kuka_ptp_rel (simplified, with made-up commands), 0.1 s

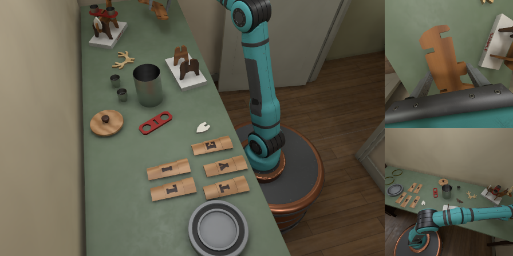R joints 70 18 77 17 80 19, 396 -731 125, 30 1 -96, 95 -3 30, 79. Camera 628 664 894, -18 -60 -78, -96 29 0

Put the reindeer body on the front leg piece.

PTP_REL {A1 0.86, A2 -2.72, A3 3.70, A4 4.89, A5 -1.40, A6 -2.88}
GRIP(69.3)
